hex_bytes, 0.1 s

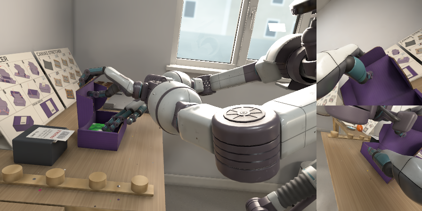R -58 388 872, 3 95 -30, -75 -18 -63, 35, tips 73 128 92, 38 177 120, 6 189 126. L -234 210 829, -86 52 2, 52 86 -1, 19, tips 22 -46 150, 30 -84 154, 6 -85 154. Base. Camera 1227, 3 28 96, 99 -10 0

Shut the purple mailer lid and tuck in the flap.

800800800800800800D4F8008008008008008008008008008028198067D48027FFFFF800800800800800800800800800800800800
